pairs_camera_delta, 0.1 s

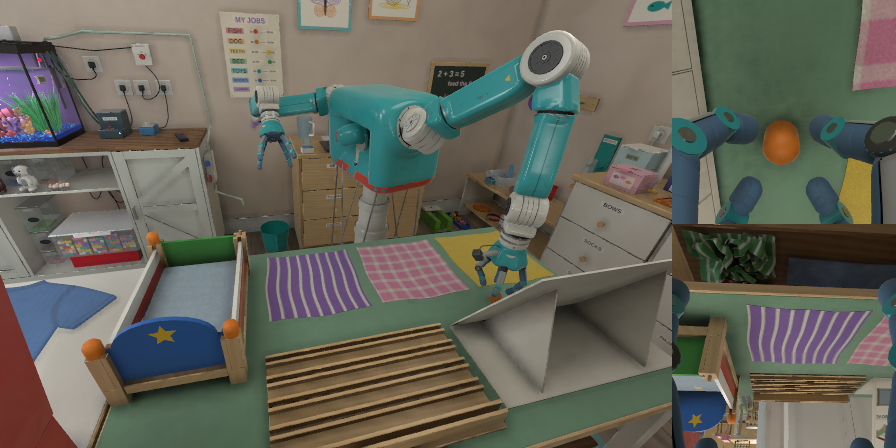R -194 -204 989, 15 99 -5, 86 -15 -49, 126, tips 0 -73 123, 72 0 123, 0 72 123, -72 0 123. L 401 154 762, -3 87 49, -86 -28 43, 43, tips 0 28 123, 28 0 123, 0 -28 123, -28 0 123. Base. Camera 546, 3 -87 -50

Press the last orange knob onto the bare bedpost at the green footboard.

R: position x=+0 y=+0 z=+0 | L: position x=+5 y=+22 z=+12 index index_x=+0 index_y=+0 index_z=+0 middle middle_x=+0 middle_y=+0 middle_z=+0 ring ring_x=-1 ring_y=+0 ring_z=-1 | base forward=+0 left=+0 turn_left=+0.0
